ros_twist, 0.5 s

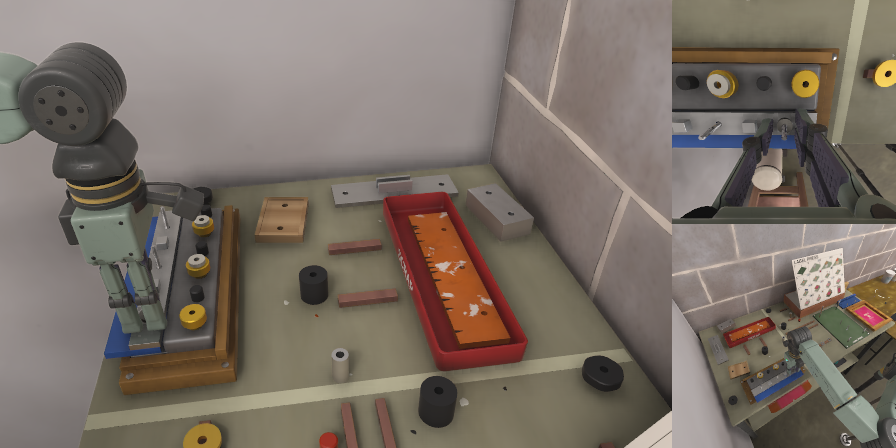R 672 -41 65, 0 0 -100, -81 -58 0, 28. Base. Camera 391 -442 484, 71 39 -59, 47 -88 -3

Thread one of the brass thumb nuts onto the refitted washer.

twist: {linear: {x: 0.000, y: 0.000, z: 0.051}, angular: {x: 0.00, y: 0.00, z: 0.00}}
gripper: {position: 0.036}
cmd_vel: {linear: {x: 0.000, y: 0.000}, angular: {z: 0.000}}
